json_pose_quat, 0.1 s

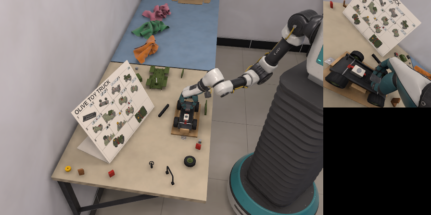R 447 -399 849, 3 -1 -100, 69 -73 3, 19, tips 15 29 124, 24 63 125, 6 63 125, -10 43 56, -22 42 50. Base. Camera 1165 391 1877, -41 -59 -70, -82 58 -1
{"arm": {"position": [0.447, -0.399, 0.849], "rotation": [0.011, 0.929, 0.371, 0.011], "gripper": 0.019, "thumb": [0.015, 0.029, 0.124], "index": [0.024, 0.063, 0.125], "middle": [0.006, 0.063, 0.125], "ring": [-0.010, 0.043, 0.056], "little": [-0.022, 0.042, 0.050]}, "base": [0.000, 0.000, 0.000]}

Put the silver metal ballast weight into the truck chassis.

{"arm": {"position": [0.447, -0.400, 0.849], "rotation": [0.005, 0.928, 0.372, 0.013], "gripper": 0.004, "thumb": [0.017, 0.045, 0.119], "index": [0.023, 0.055, 0.123], "middle": [0.006, 0.056, 0.122], "ring": [-0.011, 0.042, 0.056], "little": [-0.021, 0.041, 0.051]}}
